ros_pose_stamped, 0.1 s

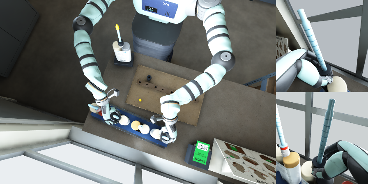R 713 -23 247, 0 57 -82, 100 0 0, 25, tips 13 20 105, 18 58 106, 3 58 105. L 729 221 247, 40 -24 -88, -52 -85 0, 24, tips 13 -21 104, 18 -58 105, 3 -58 105. Base. Camera 721 90 1061, -20 -7 -98, -31 95 0
right_pose: {position: {x: 0.7129, y: -0.0231, z: 0.2473}, orientation: {x: -0.675, y: -0.675, z: -0.211, w: 0.212}}
right_gripper: {position: 0.0250}
right_thumb: {thumb_x: 0.0127, thumb_y: 0.0202, thumb_z: 0.1045}
right_index: {index_x: 0.0179, index_y: 0.0577, index_z: 0.1057}
right_middle: {middle_x: 0.0034, middle_y: 0.0579, middle_z: 0.1054}
left_pose: {position: {x: 0.7289, y: 0.2206, z: 0.2471}, orientation: {x: 0.934, y: -0.262, z: 0.234, w: 0.063}}
left_gripper: {position: 0.0242}
left_thumb: {thumb_x: 0.0128, thumb_y: -0.0213, thumb_z: 0.1043}
left_index: {index_x: 0.0182, index_y: -0.0584, index_z: 0.1051}
left_middle: {middle_x: 0.0031, middle_y: -0.0579, middle_z: 0.1047}
base: {forward: 0.0000, left: 0.0000, turn_left: 0.000}

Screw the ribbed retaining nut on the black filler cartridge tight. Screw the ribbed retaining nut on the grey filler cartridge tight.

right_pose: {position: {x: 0.7124, y: -0.0233, z: 0.2476}, orientation: {x: -0.734, y: -0.610, z: -0.229, w: 0.192}}
right_gripper: {position: 0.0092}
right_thumb: {thumb_x: 0.0147, thumb_y: 0.0389, thumb_z: 0.0988}
right_index: {index_x: 0.0171, index_y: 0.0453, index_z: 0.1018}
right_middle: {middle_x: 0.0035, middle_y: 0.0523, middle_z: 0.1034}
left_pose: {position: {x: 0.7298, y: 0.2208, z: 0.2474}, orientation: {x: 0.907, y: -0.345, z: 0.227, w: 0.084}}
left_gripper: {position: 0.0090}
left_thumb: {thumb_x: 0.0137, thumb_y: -0.0393, thumb_z: 0.0992}
left_index: {index_x: 0.0171, index_y: -0.0455, index_z: 0.1021}
left_middle: {middle_x: 0.0031, middle_y: -0.0521, middle_z: 0.1037}
base: {forward: 0.0000, left: 0.0001, turn_left: 0.000}
